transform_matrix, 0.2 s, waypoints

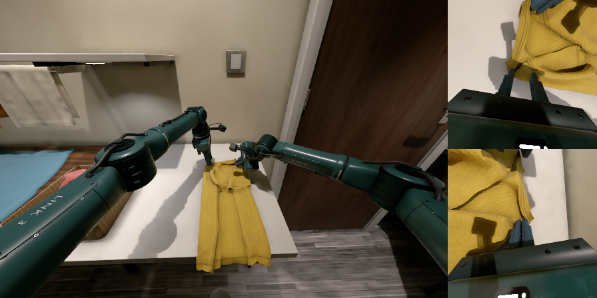R 653 -78 28, 57 34 -75, 78 5 62, 3. L 653 51 46, 5 -17 -98, -100 -1 -5, 32. Base. Head -1 31. Camera 119 -2 428, 85 -2 -52, -2 -100 0
right matrix: -0.251 0.780 0.573 0.653 0.940 0.054 0.337 -0.078 0.232 0.623 -0.747 0.028; gripper: 0.003
left matrix: -0.004 -0.999 0.052 0.653 -0.985 -0.005 -0.173 0.051 0.173 -0.052 -0.984 0.046; gripper: 0.032
base: 0.000 0.000 0.000
head: -0.020 0.548

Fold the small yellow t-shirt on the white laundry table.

right matrix: -0.251 0.780 0.573 0.653 0.940 0.055 0.337 -0.078 0.231 0.623 -0.747 0.028; gripper: 0.001
left matrix: -0.007 -0.998 0.069 0.656 -0.982 -0.006 -0.190 0.050 0.190 -0.069 -0.979 0.043
